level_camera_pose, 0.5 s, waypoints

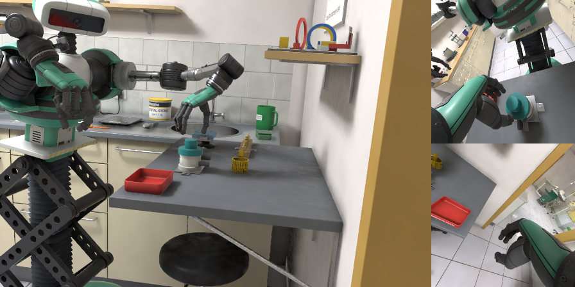R -299 159 859, 0 100 0, 96 0 -28, 28, tips 15 26 124, 24 68 125, 6 68 125, -10 40 66, -21 39 60. L -57 219 1203, 0 100 0, 96 0 27, 52, tips 15 -13 125, 21 -80 125, 4 -80 125, -12 -81 122, -28 -83 109. Base. Camera 348, 1 21 98, 100 -6 0
R425540465500600500596500472028t500500500i500500500m500500500r500500500l500500500 L486555551500600500596500527052t500500500i500500500m500500500r500500500l500500500 B500500500

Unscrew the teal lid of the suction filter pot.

Ri500499500l500500499 L485563552500600500596500527045t500496500i500504500m500502500r500504500l500503500
